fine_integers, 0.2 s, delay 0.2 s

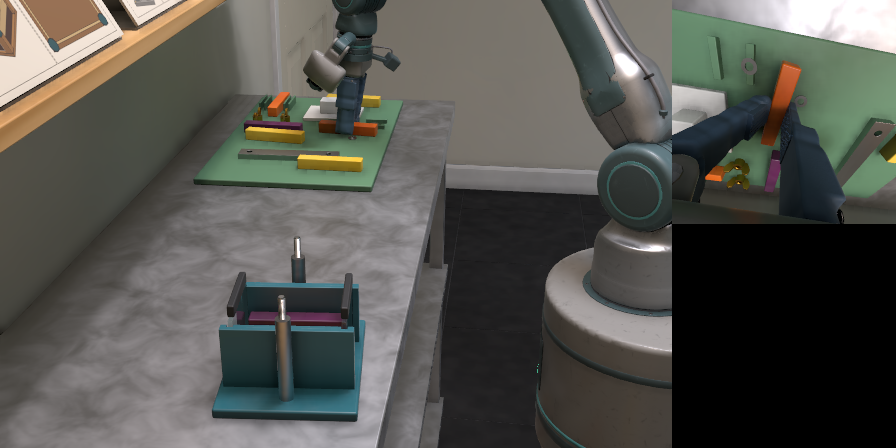R 611 -189 29, 12 2 -99, -16 99 0, 18. Base. Camera -118 1296 574, 41 -81 -41, -90 -44 -2
61147,-18948,2888,-2457,30127,155,1788,0,0,0

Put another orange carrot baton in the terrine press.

61181,-19016,6093,-2456,30139,172,1095,1,4,0
